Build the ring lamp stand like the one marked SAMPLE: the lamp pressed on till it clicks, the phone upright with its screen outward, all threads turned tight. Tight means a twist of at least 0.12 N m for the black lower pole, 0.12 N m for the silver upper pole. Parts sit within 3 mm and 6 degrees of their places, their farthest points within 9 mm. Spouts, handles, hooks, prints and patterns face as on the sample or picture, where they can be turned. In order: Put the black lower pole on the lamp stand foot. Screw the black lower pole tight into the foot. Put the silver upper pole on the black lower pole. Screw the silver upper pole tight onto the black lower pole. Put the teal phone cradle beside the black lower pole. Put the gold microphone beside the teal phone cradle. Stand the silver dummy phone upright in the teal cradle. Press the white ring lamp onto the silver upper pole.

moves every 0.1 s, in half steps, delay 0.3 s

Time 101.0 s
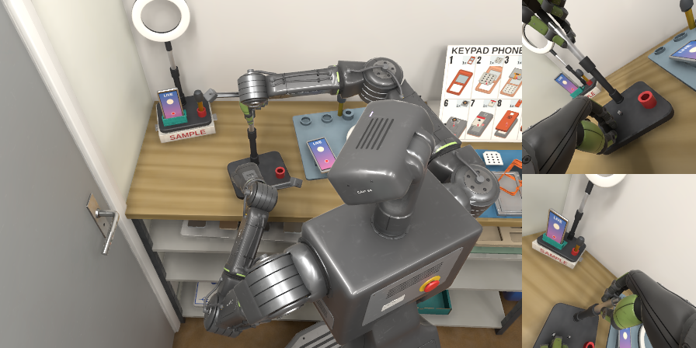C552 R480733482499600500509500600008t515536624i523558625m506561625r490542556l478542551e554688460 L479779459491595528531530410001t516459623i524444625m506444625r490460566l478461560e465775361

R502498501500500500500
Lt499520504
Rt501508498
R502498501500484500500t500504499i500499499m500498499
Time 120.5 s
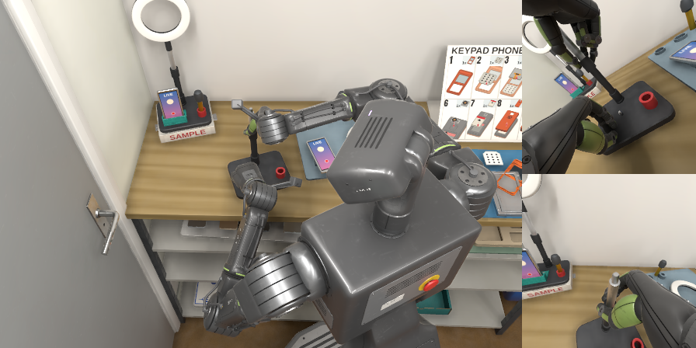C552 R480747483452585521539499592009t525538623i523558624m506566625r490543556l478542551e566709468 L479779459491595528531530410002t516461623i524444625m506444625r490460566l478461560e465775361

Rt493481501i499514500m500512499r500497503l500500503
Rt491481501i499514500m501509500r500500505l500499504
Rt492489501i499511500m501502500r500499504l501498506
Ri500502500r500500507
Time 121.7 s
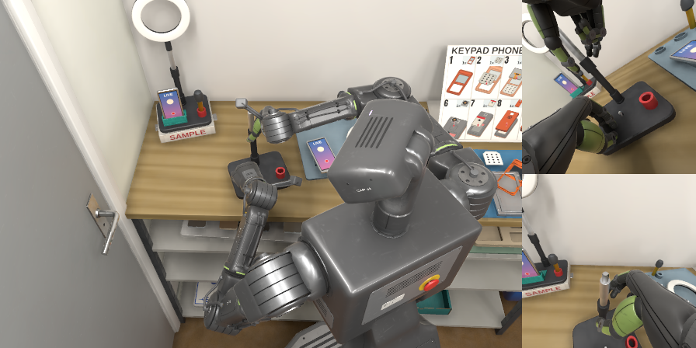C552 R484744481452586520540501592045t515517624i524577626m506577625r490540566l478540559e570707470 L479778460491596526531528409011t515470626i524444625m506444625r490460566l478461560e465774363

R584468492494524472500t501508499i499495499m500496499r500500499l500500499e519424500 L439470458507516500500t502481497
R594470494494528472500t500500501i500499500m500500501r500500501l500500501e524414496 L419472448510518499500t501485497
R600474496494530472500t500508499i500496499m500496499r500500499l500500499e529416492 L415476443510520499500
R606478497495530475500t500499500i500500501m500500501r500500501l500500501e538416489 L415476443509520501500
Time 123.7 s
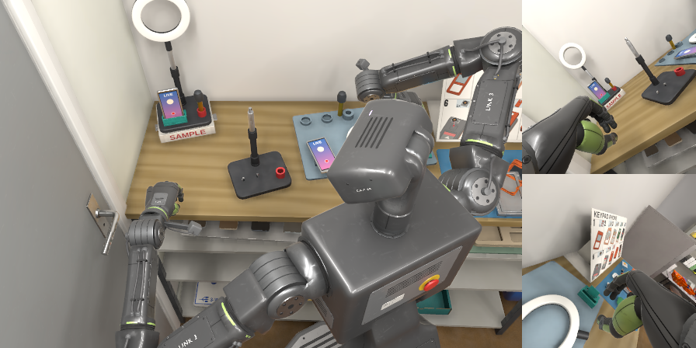C552 R590746487509599508598490516036t515521624i523572626m506572625r490540567l478539560e629674460 L432756429502590543495543410004t515463624i524444625m506444625r490460566l478461560e432736313

R525534509496512507500e520538499
R511518502498506503500e508512498
R501506498501504503500
R499502497
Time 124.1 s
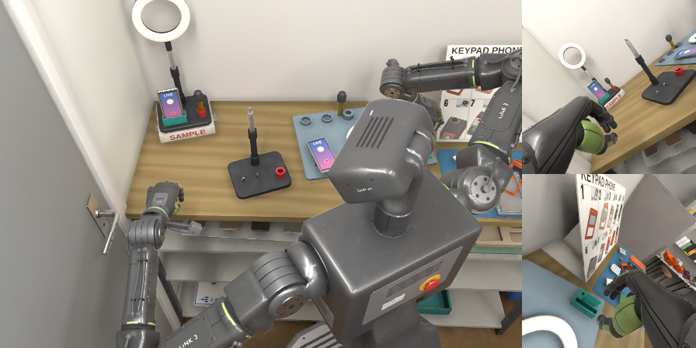C552 R602758491501600500600499499036t515521624i523572626m506572625r490540567l478539560e638685458 L433756429502590543495543410004t515463624i524444625m506444625r490460566l478461560e432736313

hold
R501498498
hold
hold
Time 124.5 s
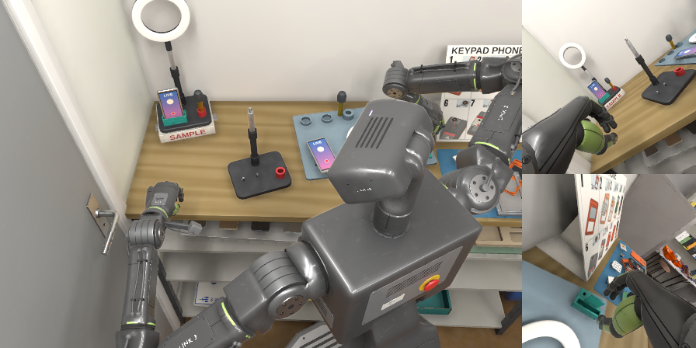C552 R602760491500600500600500496036t515521624i523572626m506572625r490540567l478539560e638686458 L432756429502590543495543410004t515463624i524444625m506444625r490460566l478461560e432736313

hold
hold
R500500496
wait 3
R504508505t500502500i500497499r500500499e501512503
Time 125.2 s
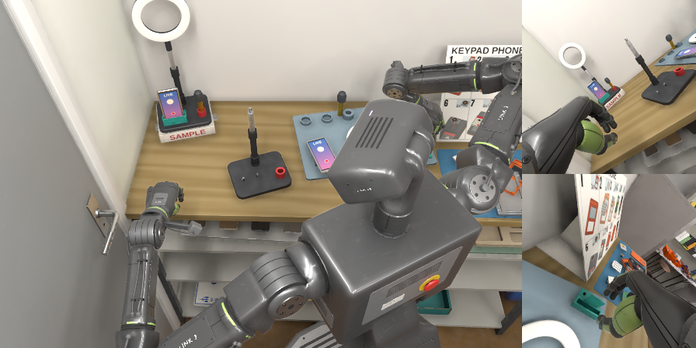C552 R602760491500600500600500496036t515521624i523572626m506572625r490540567l478539560e638686458 L432756429502590543495543410004t515463624i524444625m506444625r490460566l478461560e432736313

R505520510t500508499i500494499m500496499r500500498l501500498e498520506
R505540508501500498500t500504500i500497500m500498500r500500499l501500499e496526509
R503554502t500510498i500495499m500495499r500500498l500500498e489532514
R501560498t500497501i500503501m500500501r500500501l500500501e492534512
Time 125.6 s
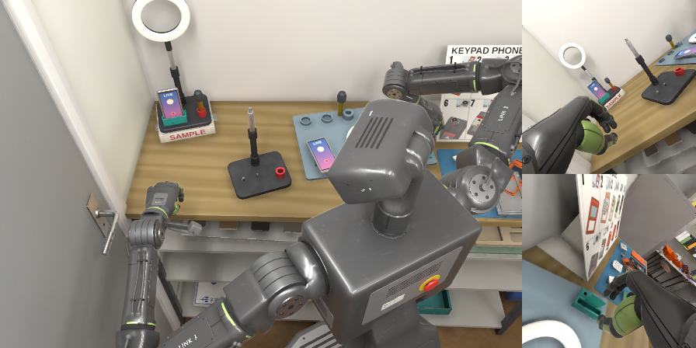C552 R602762492500600500600500496032t515523624i523569625m506572625r490540566l479539560e638688459 L432756429502590543495543410004t515463624i524444625m506444625r490460566l478461560e432736313

R501554498t500500501i500498500m500496501e491532511
R501538498t500500501m500499500r500500501e496526507
R501522498t500501500m500497500
R502510497t500507498i500496499m500497499r500500499l500500499
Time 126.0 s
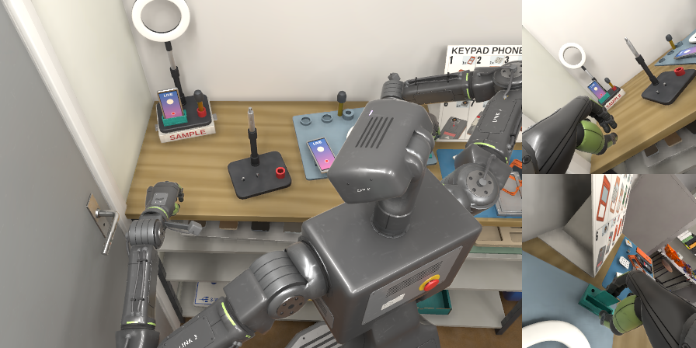C552 R603775493500600500600500496027t515527624i523568626m506569625r490540566l479539559e636694461 L432756429502590543495543410004t515463624i524444625m506444625r490460566l478461560e432736313

Rt499500500i501500500m500499500r500500501l501500500
R501498498r500500501
Rt500501501i500497501m500496501l500500501
Rt500503500i500496500
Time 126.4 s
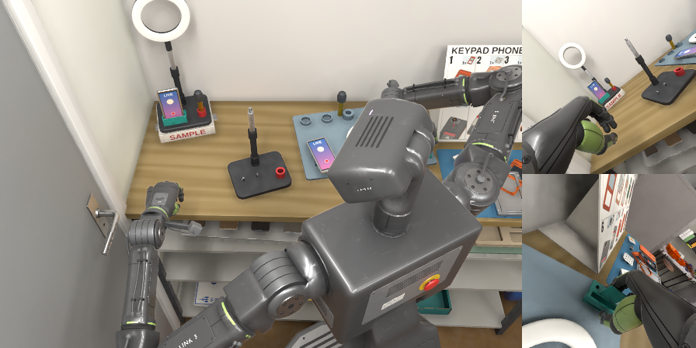C552 R603778493500600501600500496020t515530624i524565625m506565625r490540566l479539559e636697462 L432756429502590543495543410004t515463624i524444625m506444625r490460566l478461560e432736313

Rt500504500i500495500m500495500r500500499
Rt500504500i500494499m500500499
Rt500503499i499497499m500497499
Rt501511496i499495498m500494497r500500498l501500498
Rt502518493i498492497m500490496r500500497l501500497
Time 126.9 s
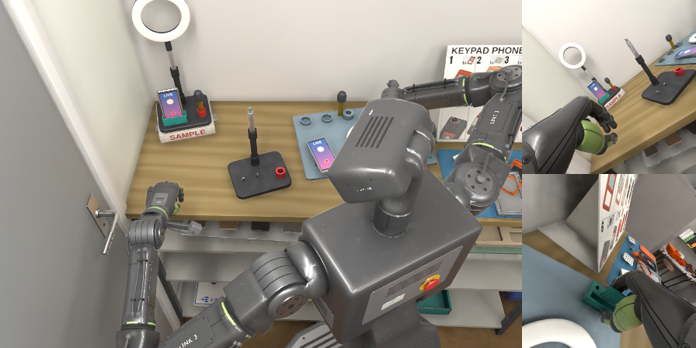C552 R603778493500600501600500496016t515531624i524562626m506562626r490540566l478539560e636697462 L432756429502590543495543410004t515463624i524444625m506444625r490460566l478461560e432736313

Rt502520493i498491497
Rr500500497l501500497
Rt502518494r500500497
Rl501500497
